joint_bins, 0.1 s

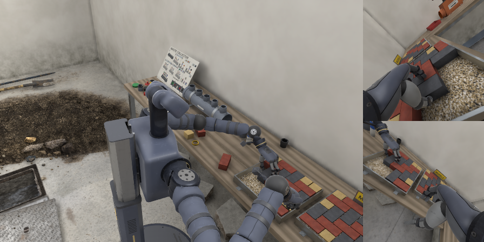R joints 81 98 -61 127 91 -70 20, 410 -379 1011, 0 0 -100, 98 20 0, 55, tips 15 12 125, 24 82 125, 6 81 126, -10 40 66, -22 39 60. L joints 66 15 -67 65 97 -52 -45, 618 -68 838, 5 -27 -96, -19 94 -28, 55, tips 15 -12 124, 24 -81 126, 6 -84 126, -10 -40 66, -22 -39 60. Torso joints 605. Base. Camera -214 -871 1875, 32 76 -56, 93 -37 2

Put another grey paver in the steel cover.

128 128 128 128 128 128 129 145 128 128 128 128 128 128 128 128 128 128 128 128 128 128 128 131 136 125 138 128 130 137 172 128 130 128 128 128 128 128 128 128 128 128 128 128 128 128 128 128 128 128
